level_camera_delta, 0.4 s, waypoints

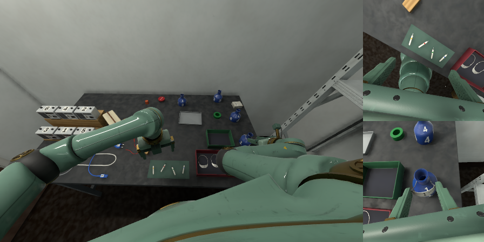R 418 602 362, -14 74 65, 98 0 21, 49. L -98 486 228, 0 100 0, 96 0 30, 110. Base. Camera 705, 0 77 64, 100 0 0

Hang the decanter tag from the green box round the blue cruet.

R502541492500500500498 L500500500 B500500500
